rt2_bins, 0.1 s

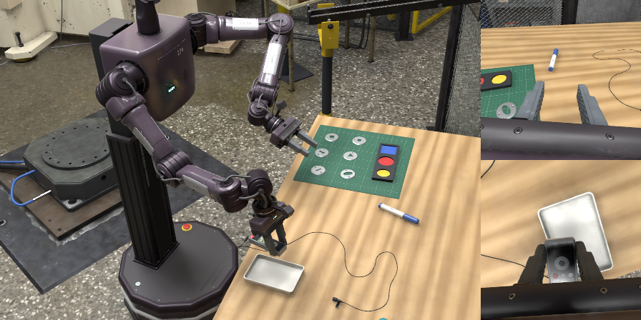R 662 -337 97, 25 -3 -97, -18 -98 -2, 37. L 595 40 169, 93 -10 -35, -13 -99 -4, 42. Camera 1228 -1411 1296, -42 69 -59, 87 48 -7

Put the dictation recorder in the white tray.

0 130 122 122 127 128 141 255 128 128 128 128 128 128 157
